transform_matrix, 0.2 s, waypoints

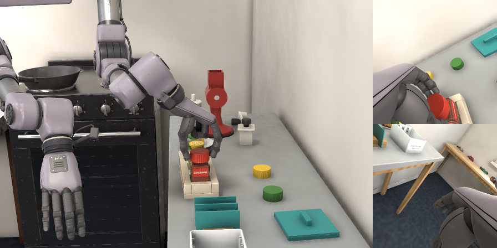R 621 41 861, 0 0 -100, 100 0 0, 96, tips 15 -12 123, 26 105 124, 5 106 125, -16 106 122, -40 102 103. L 545 340 939, 1 -1 -100, 6 -100 1, 46, tips 15 -16 125, 23 -77 125, 5 -77 125, -11 -40 66, -27 -38 59. Base. Camera 1597 6 1352, -92 26 -30, 28 96 -2
right matrix: 0.000 1.000 0.002 0.621 1.000 0.000 -0.002 0.041 -0.002 0.002 -1.000 0.861; gripper: 0.096; thumb: 0.015 -0.012 0.123; index: 0.026 0.105 0.124; middle: 0.005 0.106 0.125; ring: -0.016 0.106 0.122; little: -0.040 0.102 0.103
left matrix: 0.998 0.055 0.009 0.545 0.056 -0.998 -0.009 0.340 0.009 0.009 -1.000 0.939; gripper: 0.046; thumb: 0.015 -0.016 0.125; index: 0.023 -0.077 0.125; middle: 0.005 -0.077 0.125; ring: -0.011 -0.040 0.066; little: -0.027 -0.038 0.059
base: 0.000 0.000 0.000

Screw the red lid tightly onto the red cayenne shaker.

right matrix: 0.000 1.000 0.000 0.621 1.000 0.000 0.000 0.041 0.000 0.000 -1.000 0.861
left matrix: 0.962 0.273 -0.004 0.544 0.273 -0.962 0.004 0.341 -0.003 -0.005 -1.000 0.941; gripper: 0.039; thumb: 0.015 -0.020 0.125; index: 0.023 -0.072 0.125; middle: 0.005 -0.075 0.125; ring: -0.012 -0.040 0.065
